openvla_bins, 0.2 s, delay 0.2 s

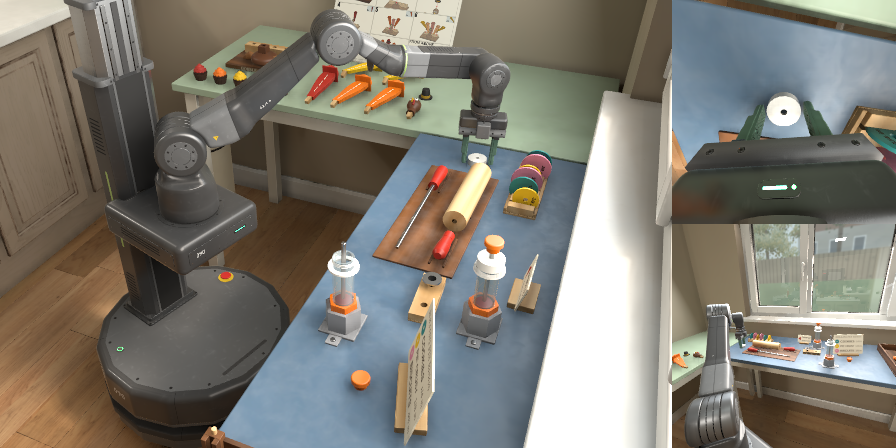R 355 -166 1659, 0 81 58, 99 9 -12, 55. Camera 852, 0 -81 -58

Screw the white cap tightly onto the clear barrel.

128 121 122 128 124 125 94
